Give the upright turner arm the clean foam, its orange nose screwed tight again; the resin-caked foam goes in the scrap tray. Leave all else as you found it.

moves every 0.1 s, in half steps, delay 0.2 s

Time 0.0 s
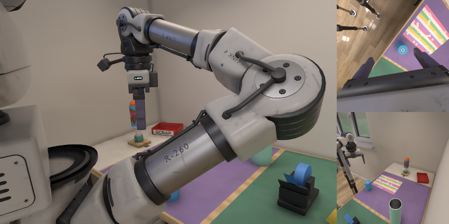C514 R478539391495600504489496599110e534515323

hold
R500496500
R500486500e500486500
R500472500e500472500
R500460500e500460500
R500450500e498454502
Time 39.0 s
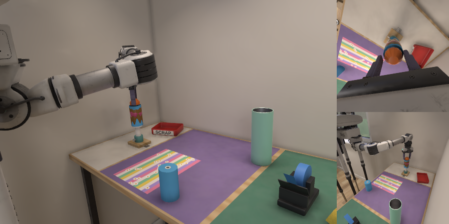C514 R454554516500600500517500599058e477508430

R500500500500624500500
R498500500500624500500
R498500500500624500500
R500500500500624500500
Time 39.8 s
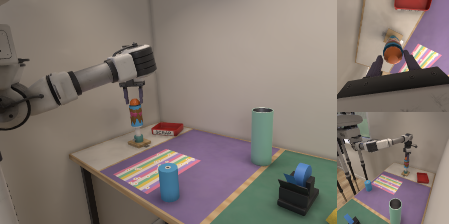C514 R454554516500600500594500466058e476503429

R500500500500624500500e498488498
R500500500500624500500
R500500500500624500500
R500500500500624500500
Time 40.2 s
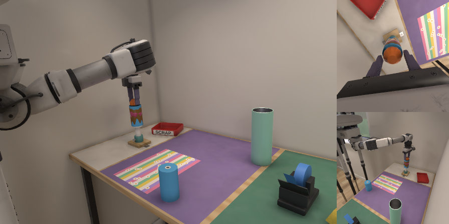C514 R453554516500600500535500406058e475500428

R500500500498624500500
R498500500498608500500
R500500500500566500500
hold
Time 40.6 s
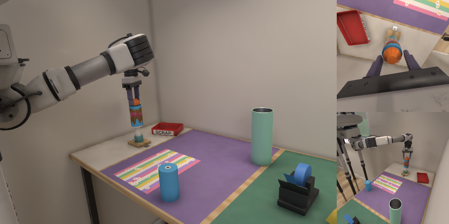C514 R453555516500600500453500411058e474495428

hold
hold
R500500500500500500460
R500500500500500500460
R500500500500500500460
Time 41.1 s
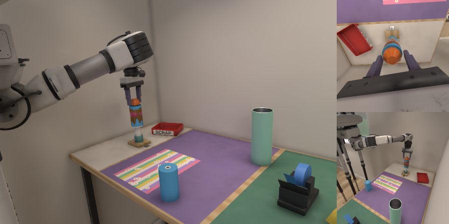C514 R453554516500600500444500417058e474495428

R500500500500500500460
R498500496498500500490
R498500496498500500490
R498500496498484500490
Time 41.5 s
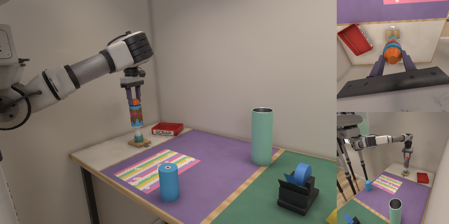C514 R454554517500600500444500417046e474495428

R498500496498442500500
R498500496500400500500
R498500496500378500500
R498500496498374500500
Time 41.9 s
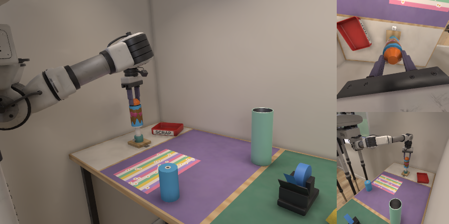C514 R454554517500600501476501403046e474496428

R498500496498374500500
R498500496498374500500
R498498496498374500500
R498498496498374500500
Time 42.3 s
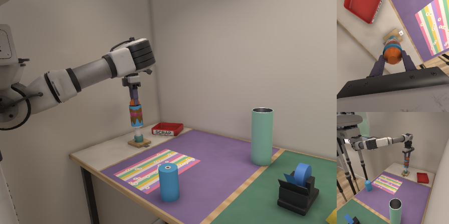C514 R454554517500600500559500419046e475500428

R498498496498374500500
R498498496498374500500e502524506
R498498496500374500500
R498498498500374500500
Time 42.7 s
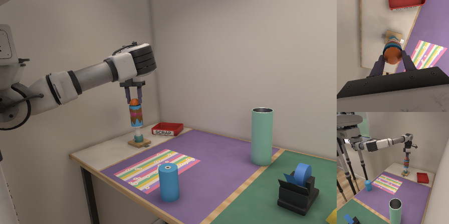C514 R454554517500600500600500494046e476504429

R498498498500374500500
R498498498500374500500
R498498498500374500500
R498498498500374500500
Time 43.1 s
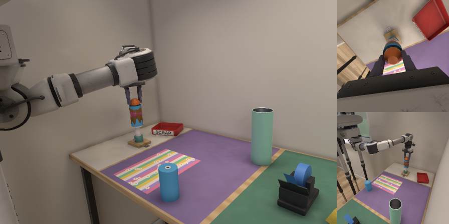C514 R454554517500600500569500572046e477507429

R498498498500374500500
R498498498500374500500
R498498498500374500500
R498498498500374500500
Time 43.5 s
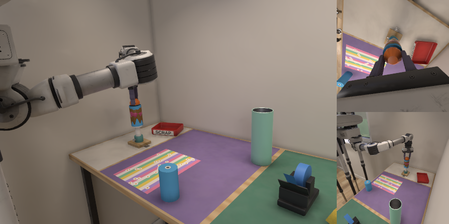C514 R454554517500600500489500599046e477509430

R498498498500374500500
R498498498500374500500
R498500498500376500500
R498498498500390500500
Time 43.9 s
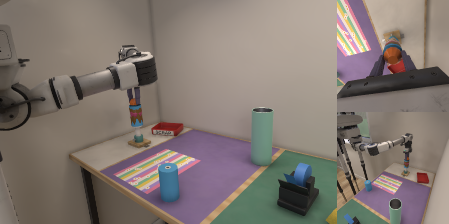C514 R454554517500600500416500555046e477511430

R498494498498432500500
R498490498
hold
hold
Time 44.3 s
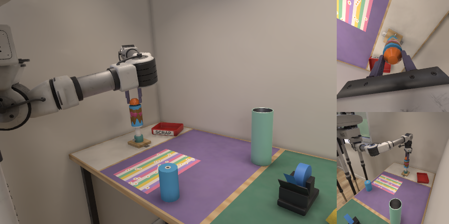C514 R454554517501600500400501507046e477511430

R498498498500500502500
hold
R498492498
R498474498500506500500
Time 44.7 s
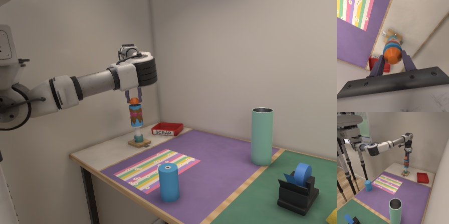C514 R454553517500600500400500507046e477511430

R490462495500514500500
R473470490500526500500e496464496
R451492483500538500500e497466492
R428516475500550500500e498482498
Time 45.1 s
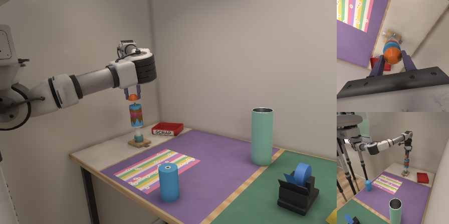C514 R451548516500600500401500516046e476507430

R416538471500560500500e500502500
R416564471498566502500
R428584475498570502500
R445598482500570502500
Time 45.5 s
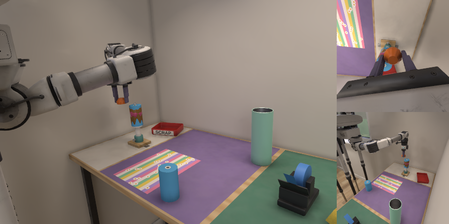C514 R435555510501600500415500553046e476506430

R459606487500568500500
R469610490500564500500
R475612492500558500500
R482612493502548500500
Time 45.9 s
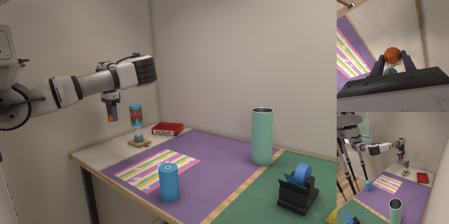C514 R426576507500600499449501586046e476513432

R486608495502538500500
R492594497500524500500
R496574498500512500500
R500552500
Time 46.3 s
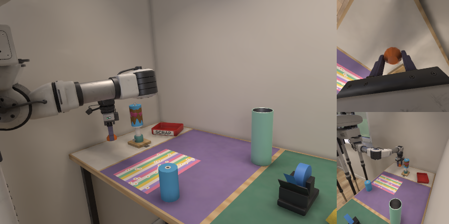C514 R423598506500600500475500597046e475524434

R500532500
R500514500
hold
hold
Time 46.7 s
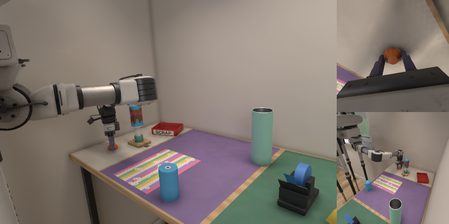C514 R423606506500600500477500597046e475528435

R500500500500500502528
hold
hold
hold
hold
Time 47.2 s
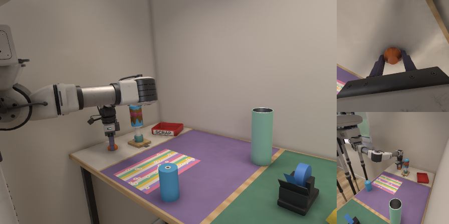C514 R423606506500600500477500597051e475528434

hold
R500492500
R500472500
R502452498502506498500
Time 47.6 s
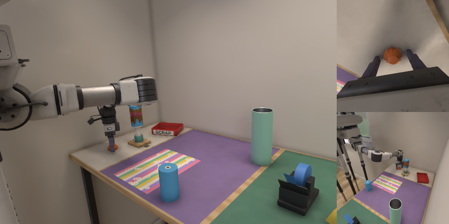C514 R423605506500600500477500597074e475528434

R506440494506520498500
R511440487512538495500e518474471
R519446481522558497500
R523456477528574496500
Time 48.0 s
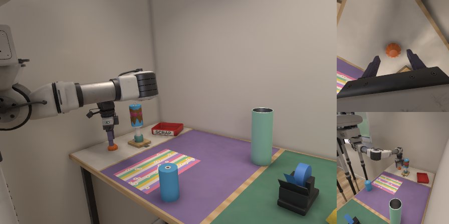C514 R424594505502600504490496599074e477522431

R524464474532582500500
R525468476534582506500
R527468480537582510500
R529468486539582514500e522520438
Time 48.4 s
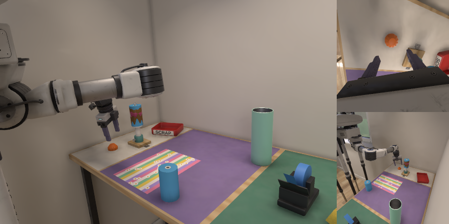C514 R429586500509597523542475587074e483519419

R532470492541580517500e518532443
R534470500541578521500e514546445
R539468508544576525500
R539468514546574529500
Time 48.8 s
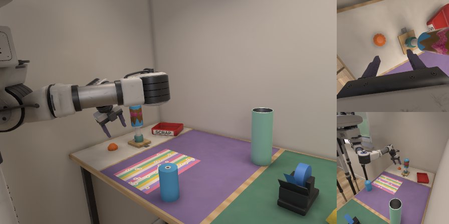C514 R435580498518589543583464541074e487525407

R543470521548572533500
R544470531546566535500
R547476543544558535500
R548484555536546530500
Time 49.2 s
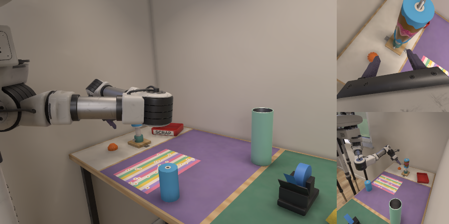C514 R444573502525576559597480485074e487538398

R542494567523528519500
R535504570512512507500
R526506556
R514504535
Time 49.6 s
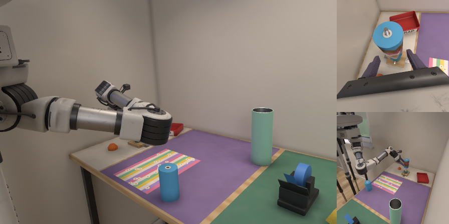C514 R453572515529569567592500461074e484547401

R507502516500500500500
hold
hold
hold
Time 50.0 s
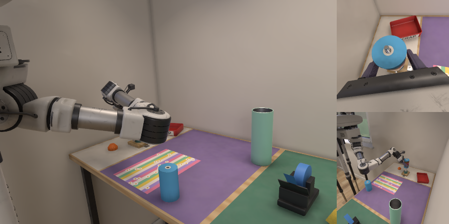C514 R455573519529568567592500461074e484548403

R502500500500500500497
R504502500
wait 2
R500500500500500500497
hold
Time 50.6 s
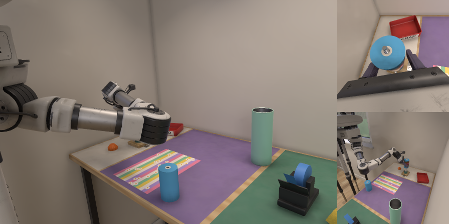C514 R455573519529568567592500461071e484548403

R500500500500500500497
hold
R500500500500500500497
hold
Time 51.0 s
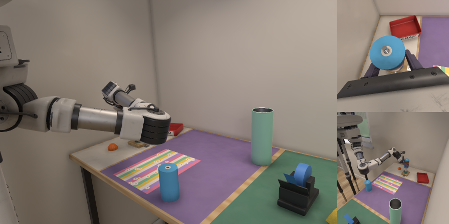C514 R455573519529568567592500461065e484548403

R500500500500500500497
hold
R500500500500500500497
hold
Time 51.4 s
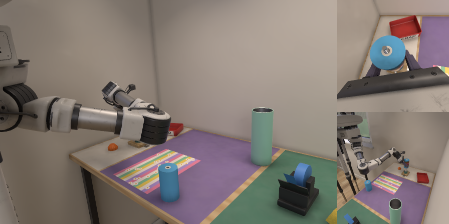C514 R455573519529568567592500461059e484548403

R500500500500500500497
hold
R500496500
R500482500500500500497
R498460500
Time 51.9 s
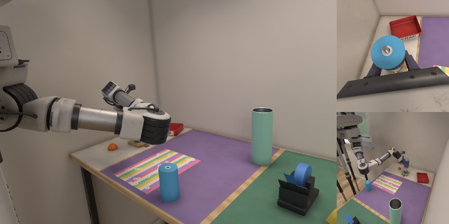C514 R455573519529568567592500461054e484548403

R498436500
R500418500500500500497
R502408500
R500404500e509440511
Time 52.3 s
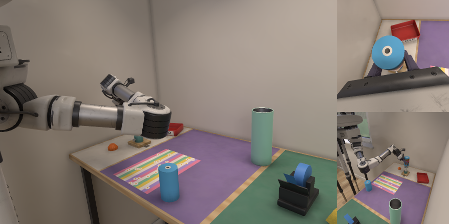C514 R455561519529568567592500461052e485542405

R500408500500500500497
R500416500
R500438500
R500458502
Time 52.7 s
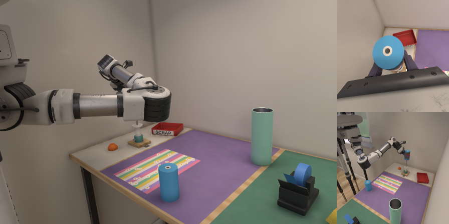C514 R455542519529568567592500461050e486530408

R500478500500500500497
hold
hold
hold
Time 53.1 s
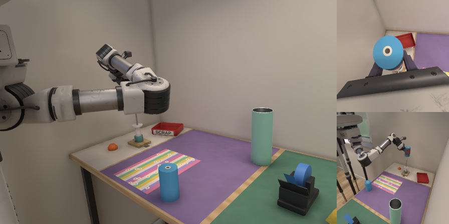C514 R455536519528568567592500461048e486527409

R522502505500498500497
R545504511500494500500
R569516520500492500500
R580532529500488500500
R581552539498488500500
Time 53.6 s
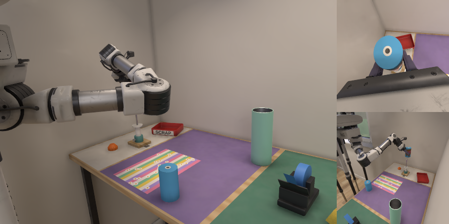C514 R461537521527568568593500463047e487529406

R573568543500486500497
R559582546500486500500
R551590547500486500500
R539594550500488500500
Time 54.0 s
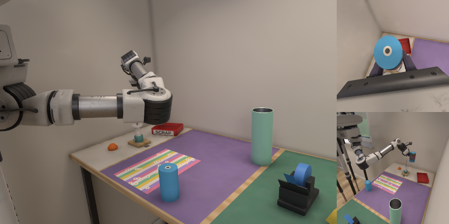C514 R477549528520569569596500472045e486537404

R531598548502488500500
R523596547502488500500
R519586541502490500500
R512566531502492500497
